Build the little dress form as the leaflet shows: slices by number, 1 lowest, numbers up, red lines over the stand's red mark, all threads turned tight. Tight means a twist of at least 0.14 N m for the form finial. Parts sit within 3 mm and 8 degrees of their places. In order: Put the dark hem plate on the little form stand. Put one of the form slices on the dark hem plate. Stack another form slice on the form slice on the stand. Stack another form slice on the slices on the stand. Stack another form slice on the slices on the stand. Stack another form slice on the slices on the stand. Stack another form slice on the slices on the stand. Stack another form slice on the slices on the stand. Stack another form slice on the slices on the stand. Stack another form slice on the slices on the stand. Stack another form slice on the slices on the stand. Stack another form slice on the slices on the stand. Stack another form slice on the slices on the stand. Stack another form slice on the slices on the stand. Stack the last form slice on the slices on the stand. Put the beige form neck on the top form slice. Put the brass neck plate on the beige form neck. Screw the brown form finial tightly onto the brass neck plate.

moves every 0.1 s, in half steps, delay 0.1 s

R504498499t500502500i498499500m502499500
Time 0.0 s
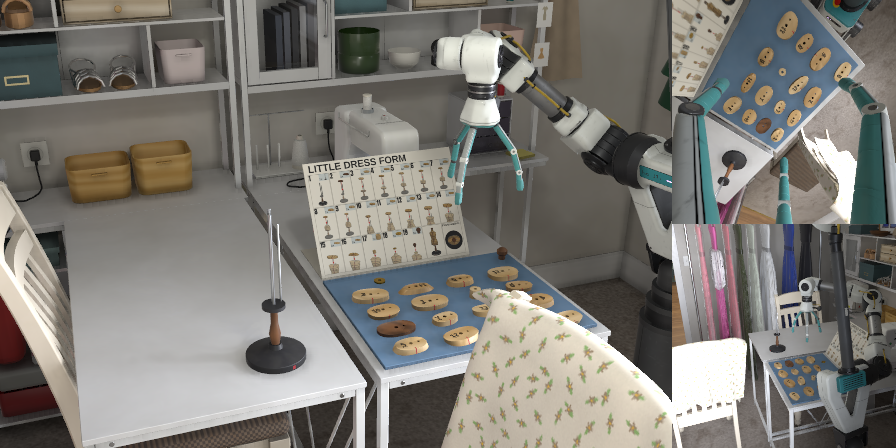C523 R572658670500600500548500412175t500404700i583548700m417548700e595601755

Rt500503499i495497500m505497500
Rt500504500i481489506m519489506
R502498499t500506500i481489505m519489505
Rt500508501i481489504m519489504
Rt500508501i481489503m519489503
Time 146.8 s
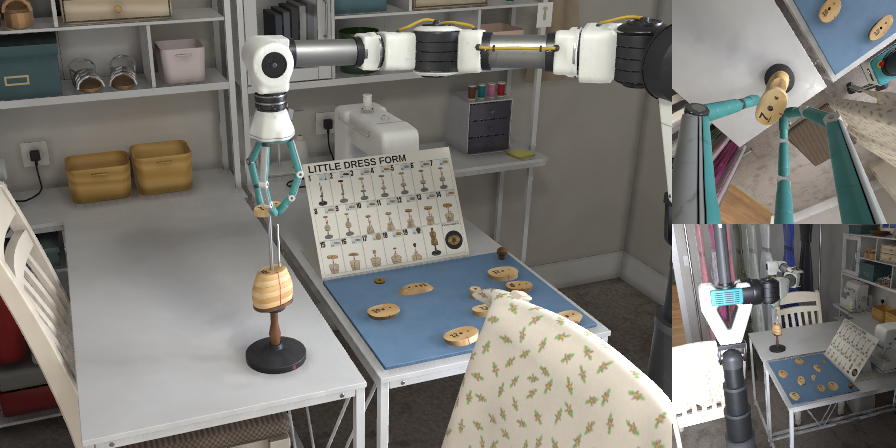C523 R465648614500600500567500426025t500453699i504502700m496502700e547578652

R503504498
hold
hold
hold
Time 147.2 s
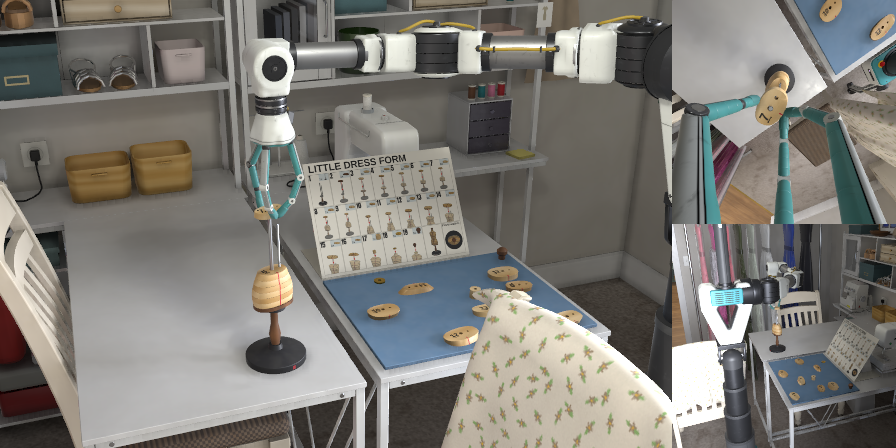C523 R465650614500600500567500426025t500453699i504502699m496502700e547579652

hold
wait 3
R506496498
R506494498
hold
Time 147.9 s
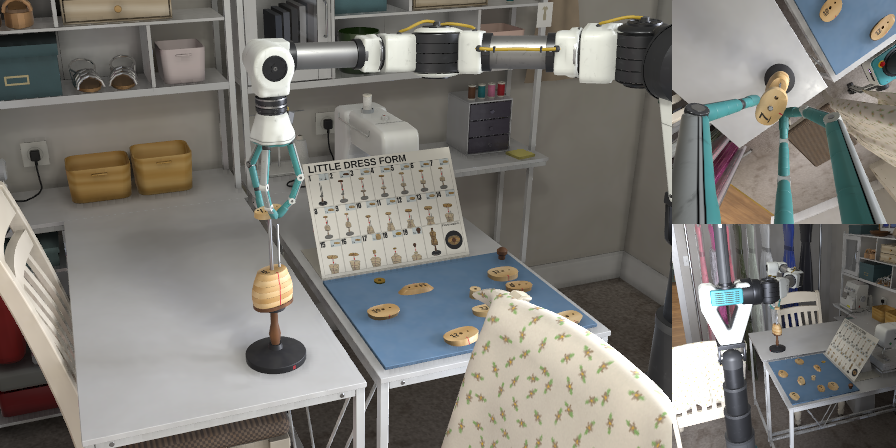C523 R465650614500600500567501426025t500453699i504502699m496502700e547579652

R505494497
hold
hold
hold
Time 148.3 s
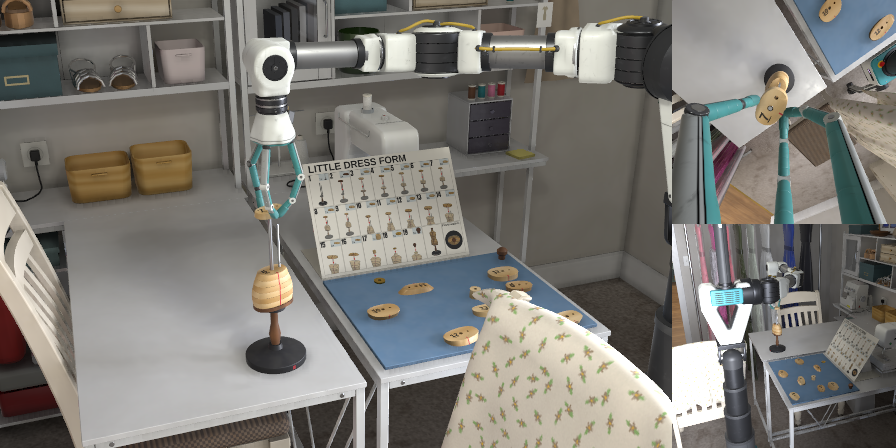C523 R465649614500600500567500426025t500453699i504502700m496502700e547579652

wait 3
R502498499
R502500499
R503502498
R504502499
hold
R504498499
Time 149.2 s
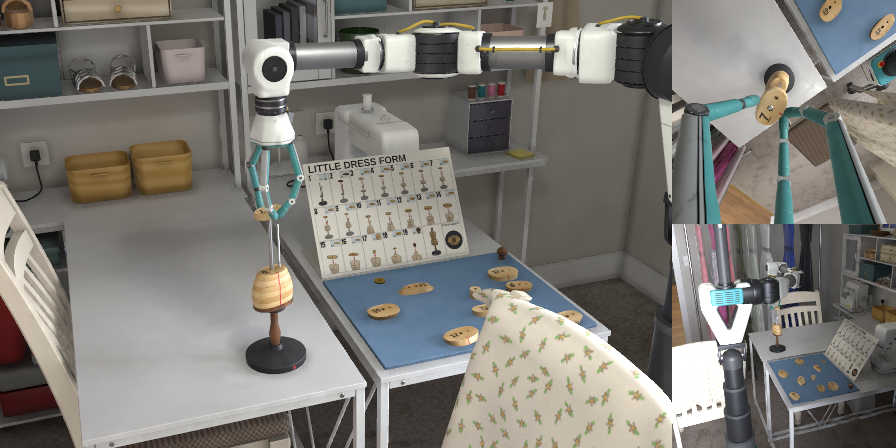C523 R465650614500600500567500426025t500453699i504502700m496502700e547579652

hold
hold
R503512498
R503528498
R504538499
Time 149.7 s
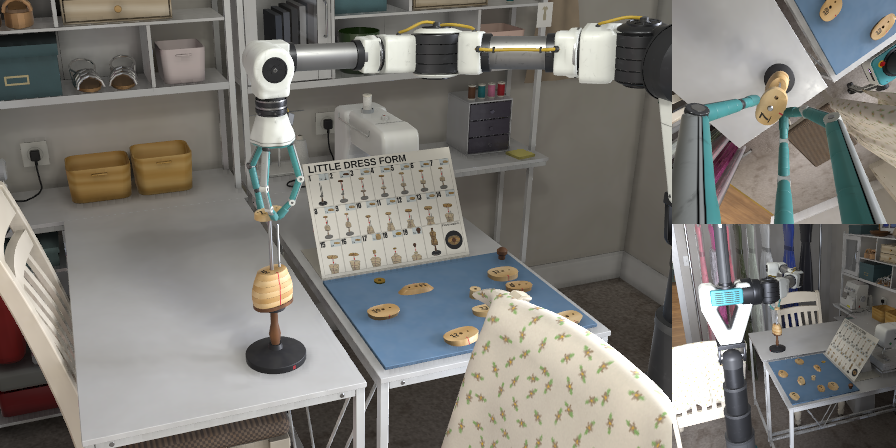C523 R465651614500600500567500426025t500453699i504502700m496502700e547579652

R504540499
R504550499
R504562499
R503576498
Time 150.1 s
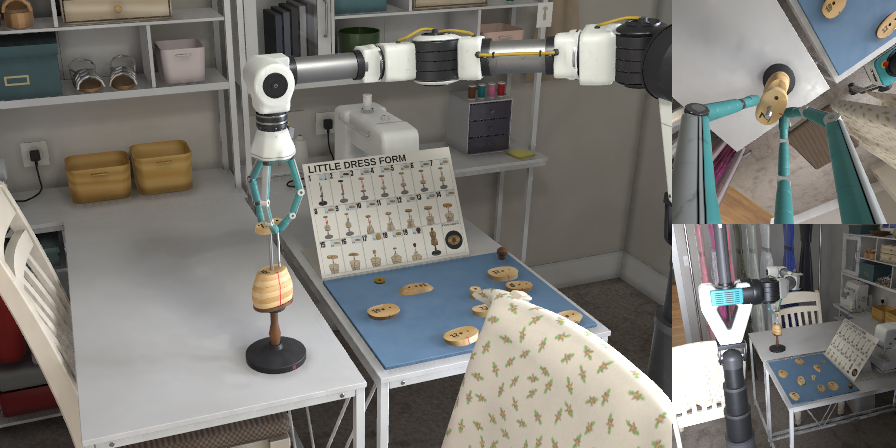C523 R465659614500600500567500426025t500453699i504502700m496502700e547582652

R503586498
R503586498
R504580499
R504562499
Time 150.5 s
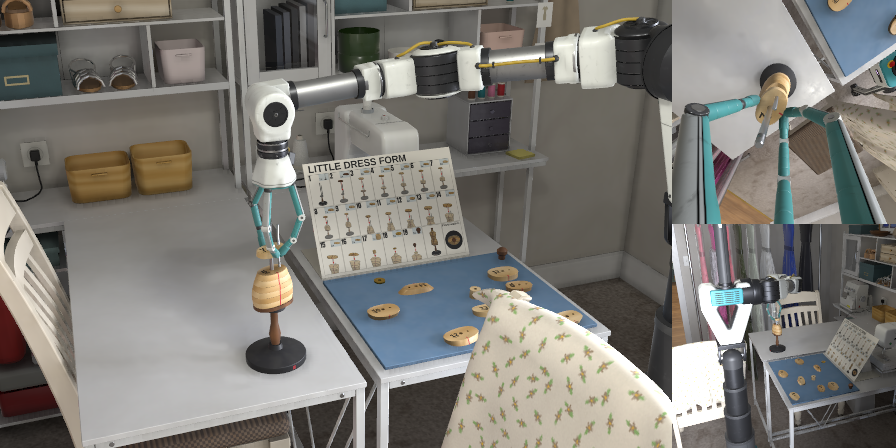C523 R465672614500600500567500426025t500453699i504502700m496502700e547588650

R504542499498498501500
R504522499
R504508499
hold
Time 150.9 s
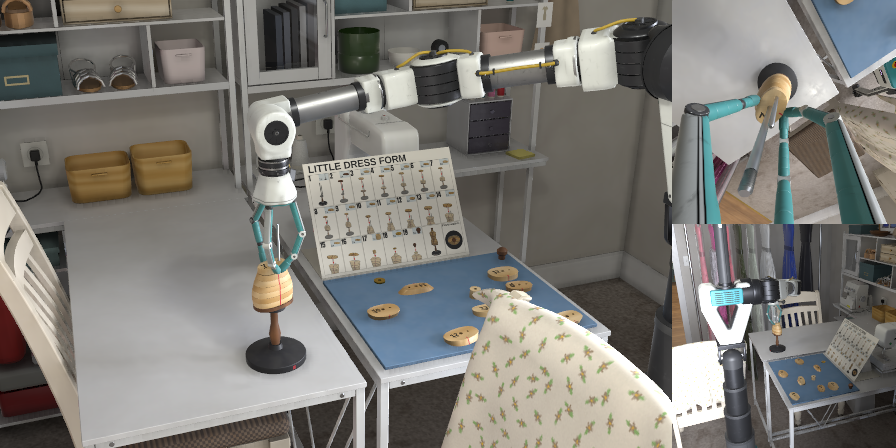C523 R465680614500600500568500426025t500453699i504502700m496502700e547592649

hold
hold
Rt500492500i503502500m498502499
hold
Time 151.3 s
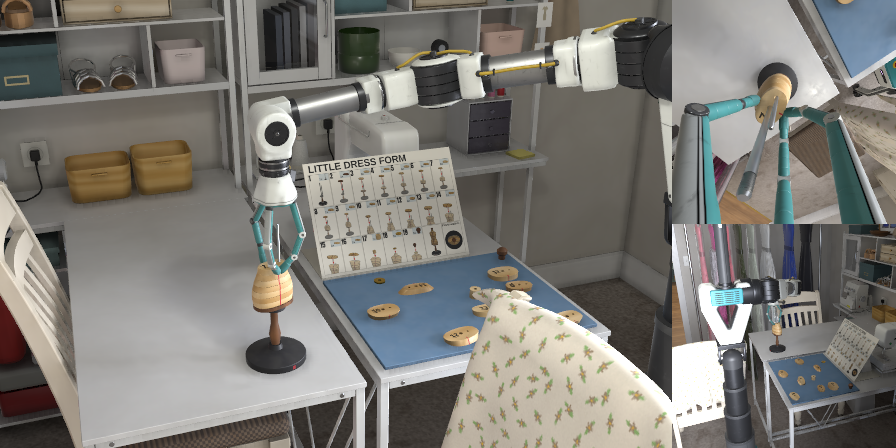C523 R465680614500600499568500426025t500453699i504502700m496502700e548593649

Rt500492500m497502500
Rt500492500i501501500
Rt500492500
Rt500492500
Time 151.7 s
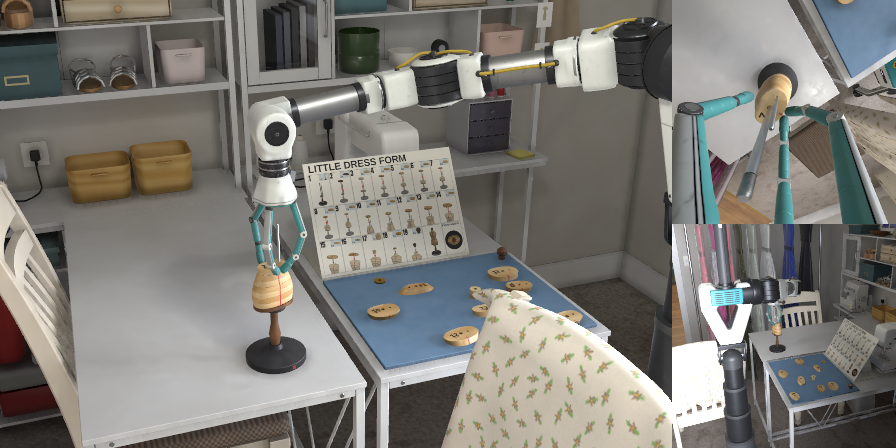C523 R465680614500600499568500426038t500441699i507504700m493504700e548593649

Rt500493500
Rt500494500
Rt500495500
Rt500496500
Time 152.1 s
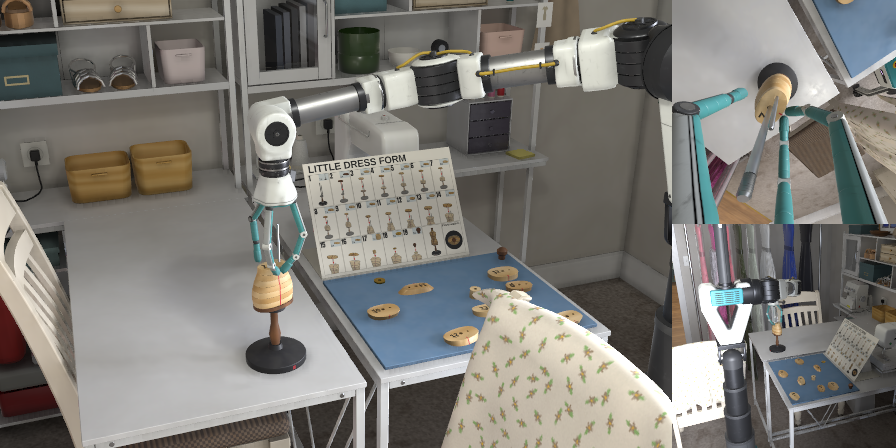C523 R465680614500600499568500426044t500431699i507504700m493504700e548593649

Rt500497500
Rt500497500
Rt500497500
Rt500497500
R505486497502502499500t500497500
R507468496t500497500
R506436494t500497500
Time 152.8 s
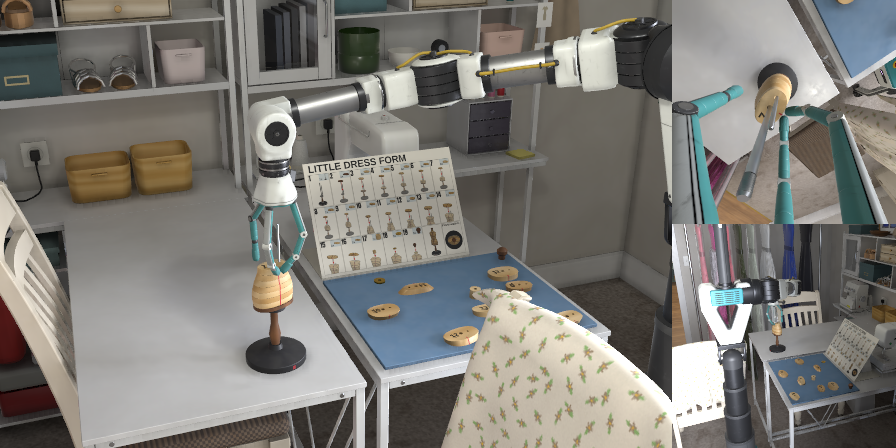C523 R465680614500600500568500426049t500424699i507504700m493504700e548593649

R505398497
R504370499
R506356498
R506362498
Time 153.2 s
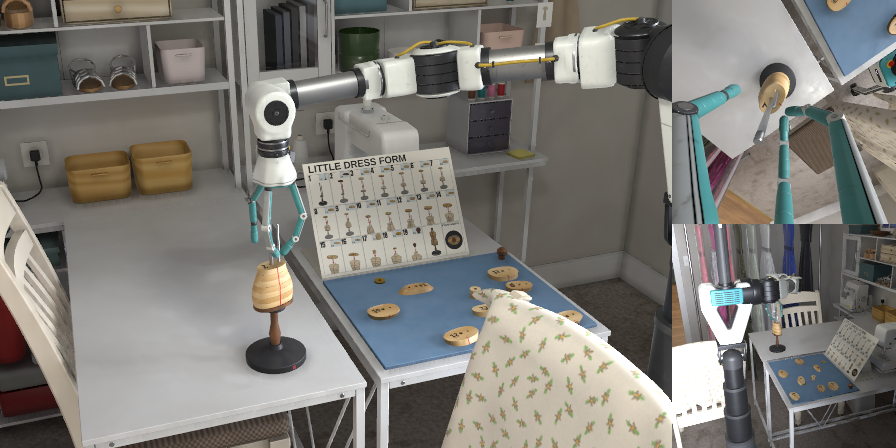C523 R465667613500600500567500426051t500422699i507504700m493504700e547587651

R506378498502496499500
R520400506502492499500
R543418518502486499500
R576438539500482500500
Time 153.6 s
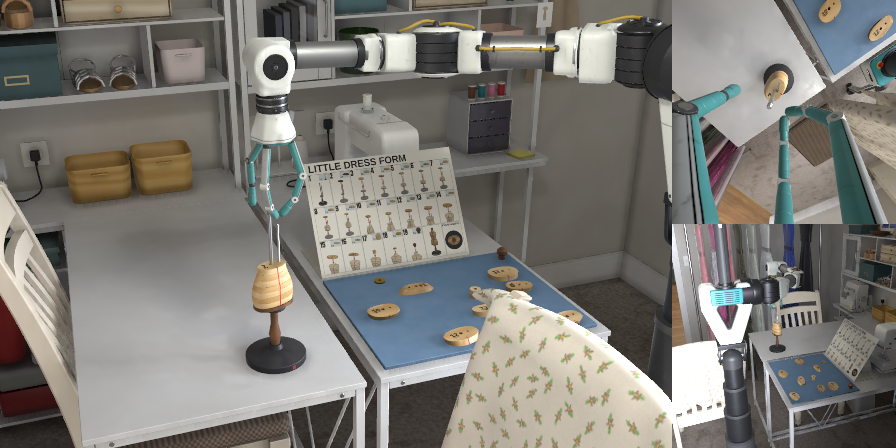C523 R466647613500600500568500427051t500422699i507504700m493504700e547578652

R609460558500478500500
R636484574499476498500
R650504581499474498500
R655522585499474498500e605506639
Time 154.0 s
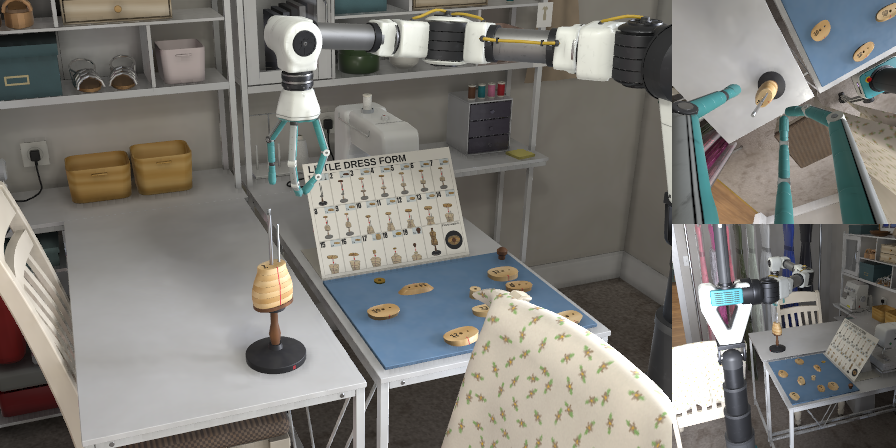C523 R480640621499600501576501435051t500422699i507504699m493504700e555576670

R654538586501474497500
R649554587501474497500
R644568585499474496500
R637578585499474498500
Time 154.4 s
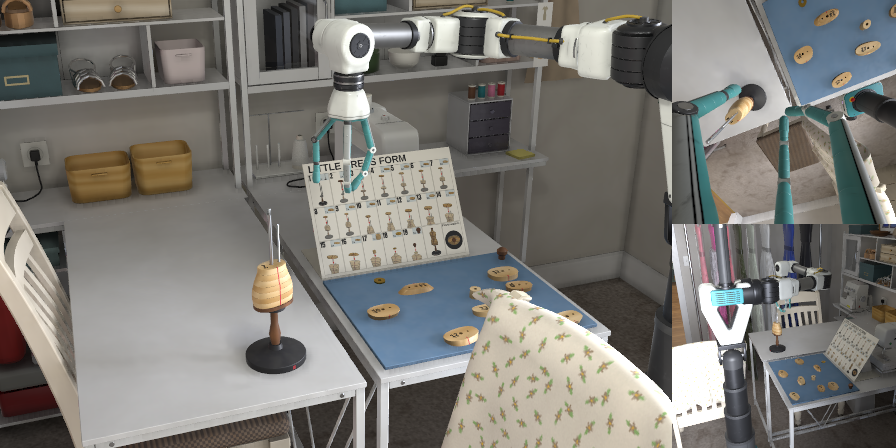C523 R501644634499600501583501445051t500422699i507504699m493504700e573577692

R634584585499474498500
R631586584499476498500
R629588585501476497500
R629588585501476497500
